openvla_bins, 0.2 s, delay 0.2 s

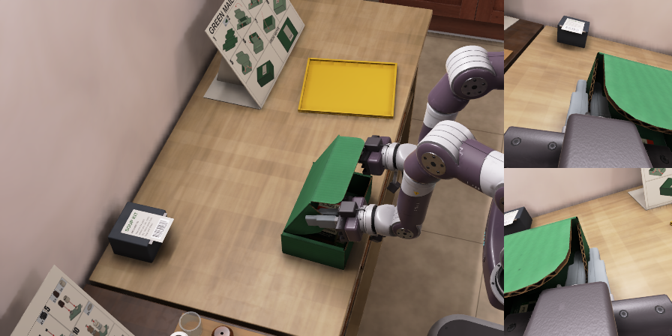R 223 -39 1793, -85 -9 52, 44 -67 60, 7. L 141 116 1660, -89 0 45, 30 -75 59, 7. Base. Camera 1489, -7 -66 -75

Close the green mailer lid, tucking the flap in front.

134 134 132 136 114 140 1 133 134 132 135 114 141 1 128 128 128
